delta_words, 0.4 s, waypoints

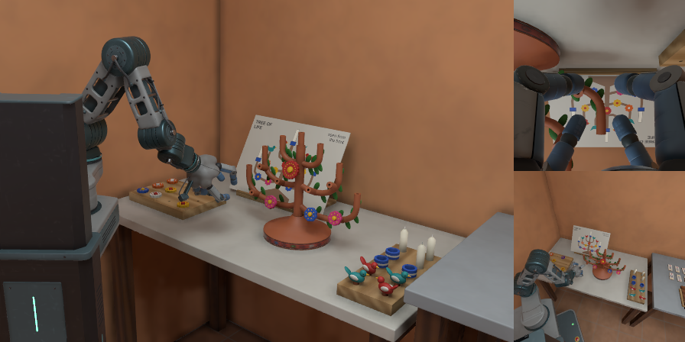R -93 565 1626, 50 62 60, -26 -55 79, 52, tips 0 -36 157, 36 0 157, 0 36 157, -36 0 158. Base. Camera 712, 1 30 95, 100 -2 0

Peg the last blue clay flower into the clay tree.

R left 119 up 18 away 92 tipnear 16 tipleft 13 open 1i500500500m500500500r500500500
